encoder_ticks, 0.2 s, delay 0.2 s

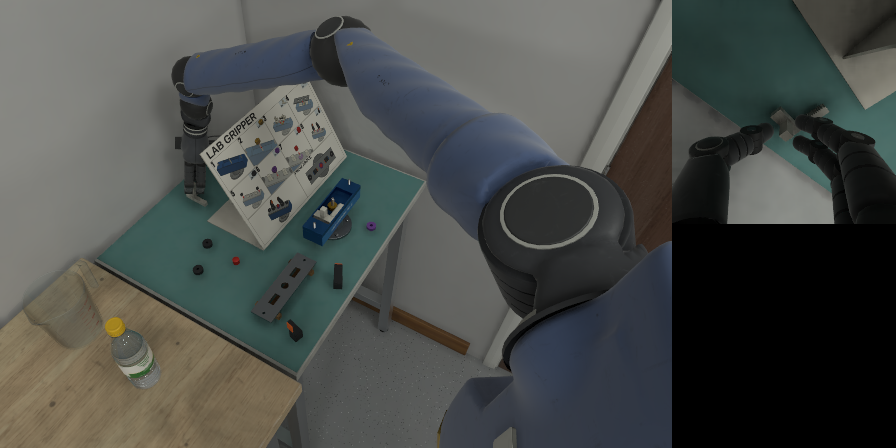R joints 64 73 -92 49 -52 17 -27, 655 -986 43, 22 3 -98, -16 99 0, 26, tips 0 -25 176, 15 24 178, -15 23 178. Torso joints 922. Base. Camera 313 60 1071, -4 -65 -76, -100 5 0
2772,2875,1005,2607,1453,2239,1737,26,0,-25,176,15,24,178,-15,23,178,922,0,0,2048

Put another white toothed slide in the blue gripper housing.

2771,2874,1005,2607,1455,2238,1738,19,0,-21,176,15,19,178,-15,19,178,922,0,0,2048
